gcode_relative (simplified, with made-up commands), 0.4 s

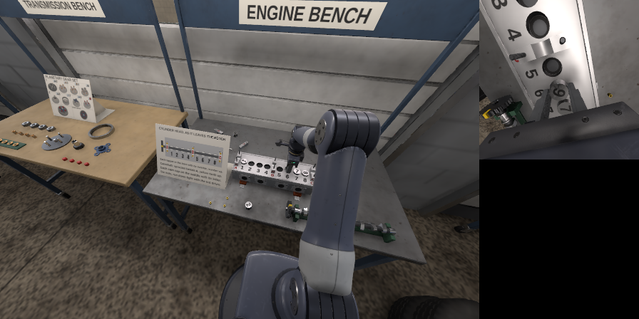R 584 52 124, 0 0 -100, 100 -1 0, 34. Base. Head 14 48. Camera 18 173 777, 64 16 -75, 25 -97 0

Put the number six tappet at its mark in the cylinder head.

G91 G1 X0.1 Y0.2 Z-7.4 A0.0 B0.0 C0.0 S0.4
